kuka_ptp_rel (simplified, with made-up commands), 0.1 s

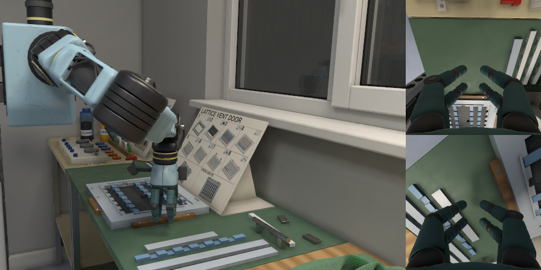R joints 37 74 -70 136 58 -78 2, 297 -241 56, 0 0 -100, 49 87 1, 21, tips 19 -19 131, 19 19 131, -19 19 131, -19 -19 131. L joints 83 93 -97 125 -97 78 33, 350 375 135, 0 0 -100, 100 1 0, 22, tips 19 19 131, 19 -19 131, -19 -19 131, -19 19 131. Torso joints 688. Base. Camera -34 -1079 421, 45 87 -18, 89 -45 3

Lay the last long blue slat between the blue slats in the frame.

R: PTP_REL {A1 -0.78, A2 4.69, A3 -0.22, A4 0.03, A5 1.30, A6 3.74, A7 -9.21}
L: GRIP(22.2)
